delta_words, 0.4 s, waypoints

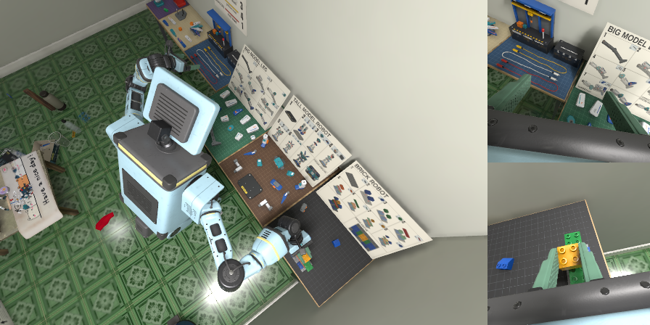R 246 1105 -57, 43 64 -64, -83 0 -56, 30. L -321 901 917, 53 58 62, 77 0 -64, 110. Base. Camera 1223, -3 94 35, 100 4 0

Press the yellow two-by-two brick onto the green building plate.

R left 9 down 7 near 1 cw 1 close 30 L right 0 B500500500
